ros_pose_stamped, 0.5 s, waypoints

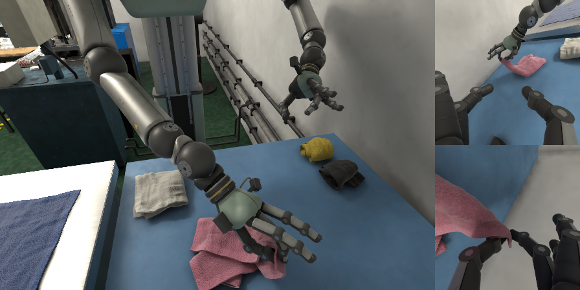R 729 143 956, 66 53 -53, 26 51 82, 0, tips 0 -9 145, 23 78 145, 0 8 148, -23 78 145. L 429 310 1070, 78 -55 -31, -62 -57 -54, 45, tips 0 33 145, 23 -99 133, 0 -30 147, -23 -98 133. Base. Camera 904 4 1378, -77 14 -62, 19 98 -2
right_pose: {position: {x: 0.7291, y: 0.1430, z: 0.9563}, orientation: {x: 0.283, y: 0.829, z: 0.407, w: 0.260}}
right_gripper: {position: 0.0000}
right_thumb: {thumb_x: 0.0000, thumb_y: -0.0089, thumb_z: 0.1453}
right_index: {index_x: 0.0230, index_y: 0.0780, index_z: 0.1452}
right_middle: {middle_x: 0.0000, middle_y: 0.0077, middle_z: 0.1479}
right_ring: {ring_x: -0.0230, ring_y: 0.0776, ring_z: 0.1447}
left_pose: {position: {x: 0.4293, y: 0.3103, z: 1.0700}, orientation: {x: 0.663, y: -0.464, z: 0.588, w: 0.002}}
left_gripper: {position: 0.0453}
left_thumb: {thumb_x: 0.0000, thumb_y: 0.0325, thumb_z: 0.1450}
left_index: {index_x: 0.0230, index_y: -0.0987, index_z: 0.1326}
left_middle: {middle_x: 0.0000, middle_y: -0.0304, middle_z: 0.1469}
left_ring: {ring_x: -0.0230, ring_y: -0.0978, ring_z: 0.1333}
base: {forward: 0.0000, left: 0.0000, turn_left: 0.000}

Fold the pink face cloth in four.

right_pose: {position: {x: 0.7480, y: 0.0936, z: 0.9513}, orientation: {x: 0.429, y: 0.766, z: 0.417, w: 0.233}}
right_thumb: {thumb_x: 0.0000, thumb_y: 0.0172, thumb_z: 0.1303}
right_index: {index_x: 0.0230, index_y: 0.0783, index_z: 0.1447}
right_middle: {middle_x: 0.0000, middle_y: -0.0310, middle_z: 0.1221}
right_ring: {ring_x: -0.0230, ring_y: 0.0774, ring_z: 0.1448}
left_pose: {position: {x: 0.4293, y: 0.3101, z: 1.0701}, orientation: {x: 0.663, y: -0.464, z: 0.588, w: 0.002}}
left_thumb: {thumb_x: 0.0000, thumb_y: 0.0332, thumb_z: 0.1450}
left_index: {index_x: 0.0230, index_y: -0.1021, index_z: 0.1292}
left_middle: {middle_x: 0.0000, middle_y: -0.0309, middle_z: 0.1468}
left_ring: {ring_x: -0.0230, ring_y: -0.1025, ring_z: 0.1286}
